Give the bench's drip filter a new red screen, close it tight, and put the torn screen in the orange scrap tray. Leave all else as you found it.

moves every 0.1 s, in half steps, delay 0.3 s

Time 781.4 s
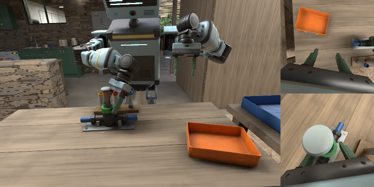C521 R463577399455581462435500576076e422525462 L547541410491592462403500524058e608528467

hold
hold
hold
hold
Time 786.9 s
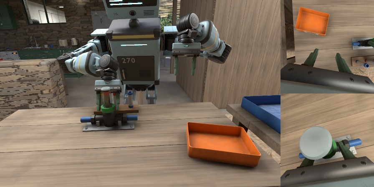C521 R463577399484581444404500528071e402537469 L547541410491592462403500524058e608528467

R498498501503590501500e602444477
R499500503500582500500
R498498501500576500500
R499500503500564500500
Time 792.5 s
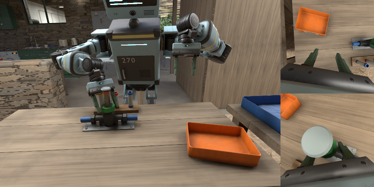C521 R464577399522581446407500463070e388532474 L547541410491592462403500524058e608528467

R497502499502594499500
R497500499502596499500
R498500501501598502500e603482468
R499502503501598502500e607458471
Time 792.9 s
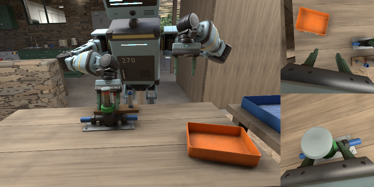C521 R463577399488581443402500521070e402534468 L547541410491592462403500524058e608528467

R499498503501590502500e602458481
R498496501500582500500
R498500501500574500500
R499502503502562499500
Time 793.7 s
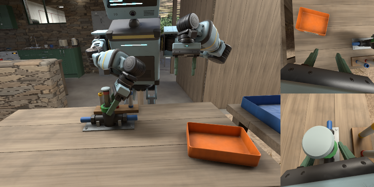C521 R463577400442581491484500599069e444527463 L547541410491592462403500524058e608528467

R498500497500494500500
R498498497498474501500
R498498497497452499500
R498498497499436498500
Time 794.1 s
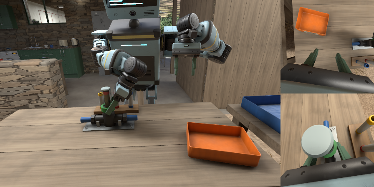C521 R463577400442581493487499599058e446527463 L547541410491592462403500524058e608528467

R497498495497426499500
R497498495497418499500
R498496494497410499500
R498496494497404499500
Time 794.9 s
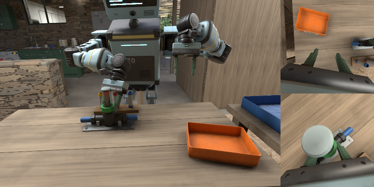C521 R463577399482581445404499529058e405526466 L547541410491592462403500524058e608528467

R502494496498420497500e442480528
R502492496498426497500
R503492498498432497500
R503492498497438495500
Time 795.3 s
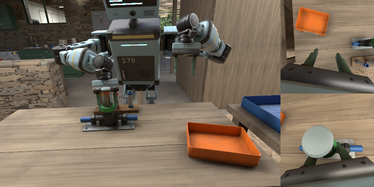C521 R463577399524582448410499456058e389523472 L546541410491592462403500524058e608528467

R503490498497440495500
R503490498498440497500
R503490498498438497500
R503490498498438497500e528534489
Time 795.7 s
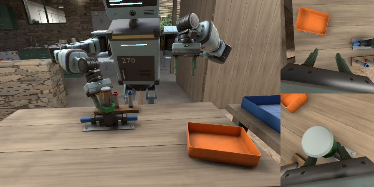C521 R464577400543582462435499424058e385524475 L547541410491592462403500524058e608528467

R503488498498434497500e547544481
R503490498498426497500e568534472
R503490501498424497500
R503490501498432497500
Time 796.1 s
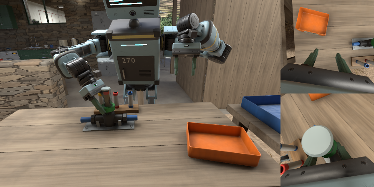C521 R464577400556582487478500402058e391531472 L547541410491592462403500524058e608528467

R503490501499444498500
R503490501499468498500
hold
hold
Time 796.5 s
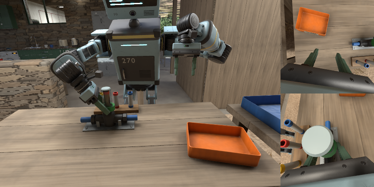C521 R464577400555582517528501404058e409530465 L547541409491592462403500524058e608528467

R503490501501498497513
hold
hold
R497504499500500500500
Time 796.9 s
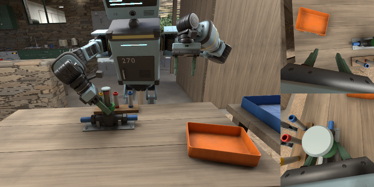C521 R464576400555581519533500405068e412529464 L546541410491592462403500524058e608528467

R497504499500504500500
R497506499500524500500
R497506499500548500500
R497502499500564500500
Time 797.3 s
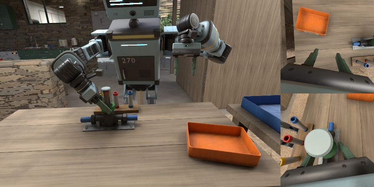C521 R464576400556581517529500404071e412529464 L547541410491592462403500524058e608528467

R500500500502572499500
R502500499502574499500
R502500499502570499500
R500500500502566499500
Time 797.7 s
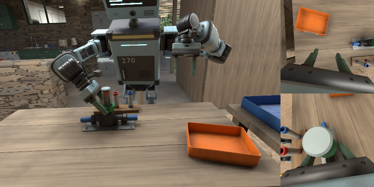C521 R464577400558581493488500401071e394533471 L546541410491592462403500524058e608528467

R500500500502566499500e478498514
R499500498502566499500
R499500498500566500500
R499502498500570500500
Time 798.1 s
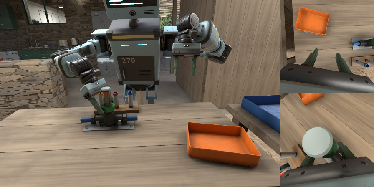C521 R464577399547581465440500420071e385532476 L547541410491592462403500524058e608528467

R499500498502574499500
R499500498502578499500
R496500498500588500500
R496500498501594502500
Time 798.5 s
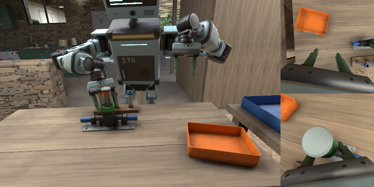C521 R464577399523581446408500461071e388532474 L547541410491592462403500524058e608528467

R497502499503596501500
R498502501502596499500
R499502503500596500500e603472468
R499500503501594502500e606448472
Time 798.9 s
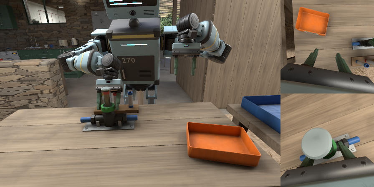C521 R463577399479581446407500536071e404534467 L547541410491592462403500524058e608528467

R498496501501588502500
R499498503500580500500e598474493
R499502503500568500500
R500498500500558500500
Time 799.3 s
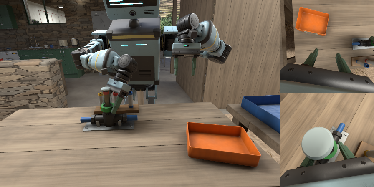C521 R463576399451581468445500584071e427528462 L547541410491592462403500524058e608528467

R501500502502540499473
R500500500500520500500
hold
hold
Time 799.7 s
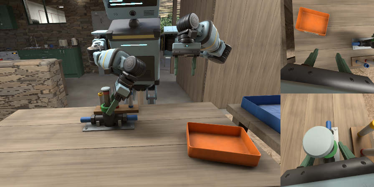C521 R463576400442581493487499599059e445525463 L547541410491592462403500524058e608528467

R499500498500486500500
R498500497498464501500
R498500497497446499500
R498500497499432498500
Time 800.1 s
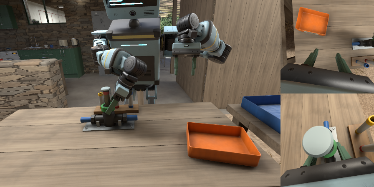C521 R463576400442581489481499598058e444526463 L547541410491592462403500524058e608528467

R498500497497424499500
R497498495497414499500
R498498494497408499500
R499498496497406499500
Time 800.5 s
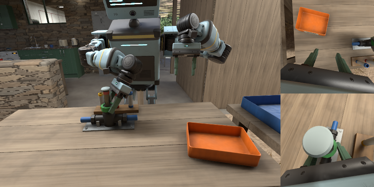C521 R463576399456581462434499575058e425525462 L547541410491592462403500524058e608528467

R499498496499404498500
R499498496499402498500e400488534
R502496496498404497500
R502496496498414497500e431482530
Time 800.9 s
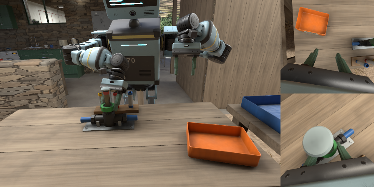C521 R463576399486582444403499522058e402524466 L547541410491592462403500524058e608528467

R502496496498426497500
R503494498498432497500
R503494498498436497500e477496515
R503494498498440497500
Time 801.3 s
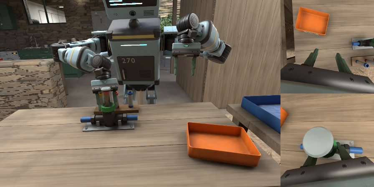C521 R463576399523582447409499458058e388520472 L546541410491592462403500524058e608529467

R503492498498442497500
R503492498498440497500
R503492498498440497500
R503492498498438497500e530542488
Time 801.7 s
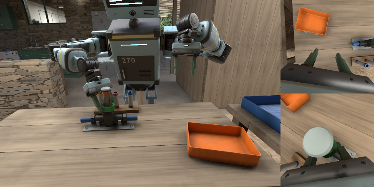C521 R463577400544582464438499422058e385521474 L547541410491592462403500524058e608528467

R503490498498432497500e550558482
R502492499498426497500e571542473
R503492501498426497500e585512466
R502492499498434497500e591486464
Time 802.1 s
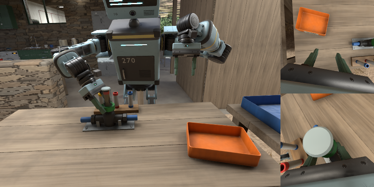C521 R464577400556582489481500402058e392530472 L547541410491592462403500524058e608528467

R503492501498448497500
R503492501498472497500
hold
hold
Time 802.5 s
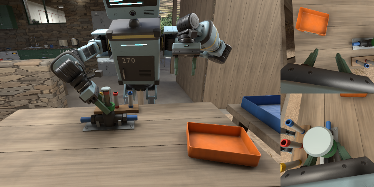C521 R464577400555582517529501404058e410530465 L547541410491592462403500524058e608528467

hold
R502492499499498498513
hold
hold
